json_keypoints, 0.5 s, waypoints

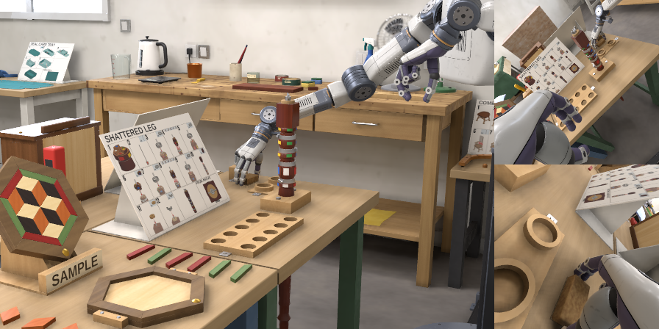R 650 -395 -2, 13 -12 -98, 73 69 1, 83, tips 15 -2 124, 24 96 125, 7 96 125, -10 40 65, -22 41 58. L 399 327 371, 0 0 -100, -62 79 0, 31, tips 13 -24 124, 21 -74 125, 4 -67 125, -10 -42 57, -22 -41 51. Base. Camera 1134 1827 587, -21 -95 -23, -98 21 0
{"right": {"points": [634.1, -380.0, 116.3, 612.5, -430.1, -2.5, 687.7, -359.0, -1.0], "thumb": [15.4, -2.2, 124.5], "index": [24.0, 96.2, 125.3], "middle": [6.6, 96.3, 125.3], "ring": [-9.8, 39.9, 65.2], "little": [-21.8, 40.5, 57.6]}, "left": {"points": [399.2, 327.1, 490.6, 383.6, 346.8, 370.6, 415.1, 306.7, 370.7], "thumb": [12.6, -24.3, 124.2], "index": [20.7, -73.6, 125.0], "middle": [3.9, -67.0, 125.0], "ring": [-9.8, -42.2, 56.7], "little": [-21.9, -41.1, 51.3]}, "base": [0.0, 0.0, 0.000]}

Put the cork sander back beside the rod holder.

{"right": {"points": [633.3, -380.3, 141.6, 611.7, -430.4, 22.8, 687.0, -359.4, 24.3], "thumb": [15.3, -2.8, 124.5], "index": [24.1, 97.0, 125.4], "middle": [6.5, 96.1, 125.1], "ring": [-9.8, 39.9, 66.4], "little": [-21.8, 39.5, 58.7]}, "left": {"points": [399.2, 327.2, 490.5, 383.5, 347.0, 370.4, 415.2, 306.6, 370.6], "thumb": [12.7, -23.8, 124.3], "index": [20.7, -73.5, 124.8], "middle": [4.0, -66.8, 124.9], "ring": [-10.0, -42.8, 57.0], "little": [-21.2, -41.1, 51.9]}, "base": [0.0, -0.1, 0.000]}
